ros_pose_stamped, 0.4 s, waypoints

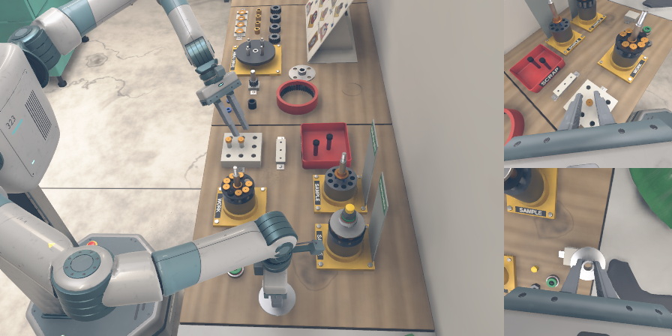R 753 -332 101, 0 0 -100, 0 -100 0, 29. L 629 205 111, 42 -40 -82, -69 -72 0, 30. Base. Camera 783 -798 1094, -8 65 -76, 100 5 -6
right_pose: {position: {x: 0.7527, y: -0.3325, z: 0.1011}, orientation: {x: -1.000, y: 0.000, z: 0.001, w: 0.000}}
right_gripper: {position: 0.0295}
left_pose: {position: {x: 0.6295, y: 0.2052, z: 0.1109}, orientation: {x: 0.884, y: -0.356, z: 0.281, w: 0.113}}
left_gripper: {position: 0.0299}
base: {forward: 0.0000, left: 0.0000, turn_left: 0.000}

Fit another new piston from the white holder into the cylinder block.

right_pose: {position: {x: 0.7530, y: -0.3327, z: 0.1020}, orientation: {x: -1.000, y: 0.000, z: 0.001, w: 0.001}}
right_gripper: {position: 0.0004}
left_pose: {position: {x: 0.6285, y: 0.2060, z: 0.0788}, orientation: {x: 0.884, y: -0.357, z: 0.279, w: 0.115}}
base: {forward: 0.0000, left: 0.0001, turn_left: 0.000}
